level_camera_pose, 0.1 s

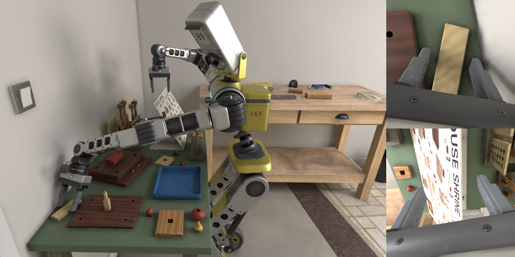R -179 323 1312, 0 100 1, -100 0 -10, 74. L -466 610 718, -22 81 -54, -92 1 39, 57. Base. Camera 633, 0 39 92, 100 0 0
R455581578500600501400500490074 L383653430478581446408501539057 B500500500

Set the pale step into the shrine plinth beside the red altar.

L383653430478581446408501539017
